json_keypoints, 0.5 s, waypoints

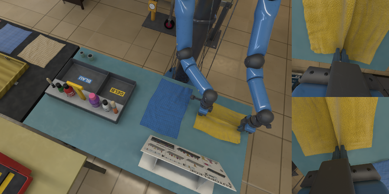R 524 -41 844, 5 6 -100, 91 -40 2, 5. L 628 193 845, -1 -8 -100, -92 40 -2, 7. Base. Camera 951 -425 1911, -45 2 -89, 0 100 2
{"right": {"points": [518.2, -48.5, 963.9, 512.4, -35.7, 844.1, 535.6, -45.9, 844.6]}, "left": {"points": [629.0, 203.3, 964.3, 615.3, 198.9, 844.4, 640.3, 187.9, 845.0]}, "base": [0.0, 0.0, 0.000]}

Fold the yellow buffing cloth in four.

{"right": {"points": [491.3, -52.5, 1037.5, 507.0, -52.3, 917.8, 527.9, -66.5, 923.3]}, "left": {"points": [645.5, 173.5, 1037.3, 651.4, 158.8, 917.6, 672.4, 144.5, 923.2]}, "base": [0.0, -0.1, 0.000]}
